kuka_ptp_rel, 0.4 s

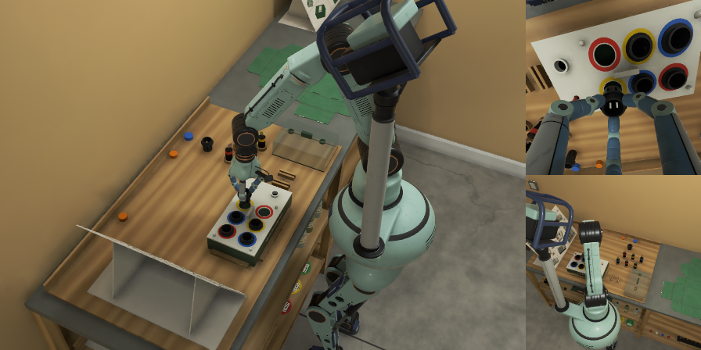R joints -29 15 125 -4 36 -17, 337 186 997, 1 1 -100, 67 75 1, 29, tips 0 -22 146, 20 12 147, -20 12 147. Torso joints 314. Base. Camera -213 1238 2313, 29 -63 -72, -90 -44 2

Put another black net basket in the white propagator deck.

PTP_REL {A1 0.29, A2 -0.11, A3 1.29, A4 0.46, A5 -2.32, A6 -0.57}
GRIP(14.7)
